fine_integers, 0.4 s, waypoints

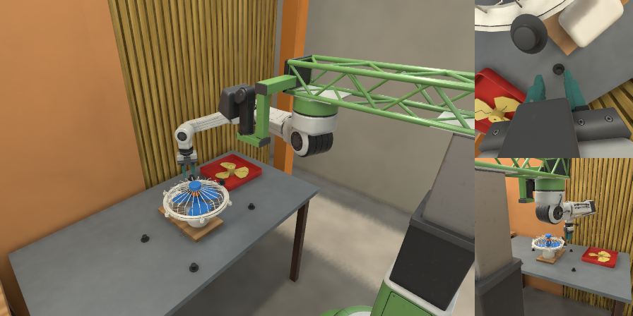R 917 109 140, -1 0 -100, 55 84 0, 33. Base. Camera -91 765 873, 62 -62 -48, -71 -71 -1
91692,10926,14021,-8944,-30039,15,3342,0,0,0

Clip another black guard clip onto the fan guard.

95897,8889,4743,-9628,-29930,-55,3343,7,-4,-3
